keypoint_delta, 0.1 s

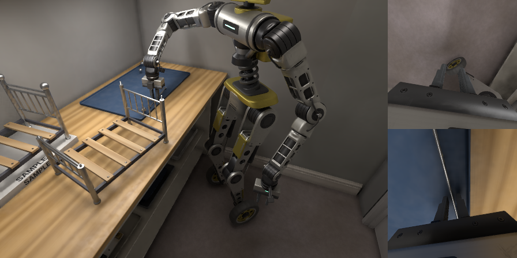R -211 613 1060, 0 100 0, 96 0 -27, 18. L 334 918 616, 0 100 0, -92 0 39, 30. Base. Camera 1430, 0 62 79, 100 0 0

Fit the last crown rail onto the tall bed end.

R500500500517500496483500505 L500500500 B500500500
